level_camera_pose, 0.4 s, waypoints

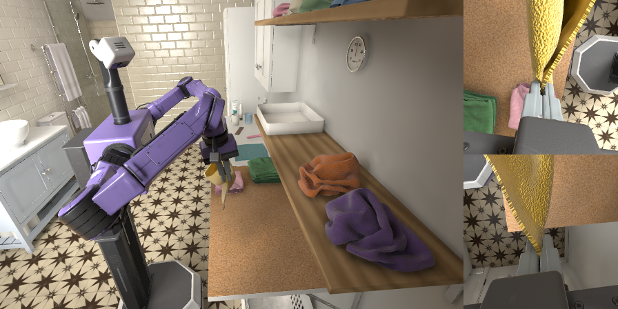R -31 384 587, 15 98 13, 97 -17 19, 7. L -68 464 945, 15 95 -27, -99 14 -6, 4. Base. Camera 1647, -2 47 88, 100 3 0
R492596397515598513597483519007 L483616486515595473401514494004 B500500500

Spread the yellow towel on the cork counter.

R492604392517598510598483507004 L486606485518598490402517494004
